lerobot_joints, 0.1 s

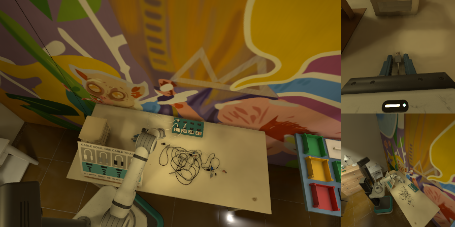R joints -18 68 85 59 67 28, 508 333 758, -48 67 -56, 81 58 0, 26. Torso joints 511. Base. Camera 173 -166 2194, 41 26 -87, 62 -78 6
{"j1.pos": -18.2, "j2.pos": 67.9, "j3.pos": 85.3, "j4.pos": 59.0, "j5.pos": 67.1, "j6.pos": 27.8, "grip.pos": 23, "t1.pos": 510.7, "forward.pos": 0.0, "left.pos": 0.0, "turn_left.pos": 0.0}

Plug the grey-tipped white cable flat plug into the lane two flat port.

{"j1.pos": -18.3, "j2.pos": 68.4, "j3.pos": 85.0, "j4.pos": 59.0, "j5.pos": 67.0, "j6.pos": 27.7, "grip.pos": 23, "t1.pos": 510.7, "forward.pos": 0.0, "left.pos": 0.0, "turn_left.pos": 0.0}
